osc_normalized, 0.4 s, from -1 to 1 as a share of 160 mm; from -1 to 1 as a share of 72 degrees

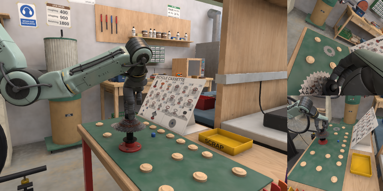R 599 58 144, 0 0 -100, 14 99 0, 38, tips 19 28 148, 31 86 150, 7 84 150, -14 52 68. Base. Camera 456 -625 340, 27 95 -18, 96 -28 0

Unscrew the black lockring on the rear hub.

[-0.009, 0.006, -0.006, -0.002, 0.003, -0.509, 0.15, -0.002, -0.010, 0.006, -0.001, 0.005, 0.001, 0.006, 0.022, 0.000, 0.002, -0.015, 0.063, 0.000, 0.000, 0.000]
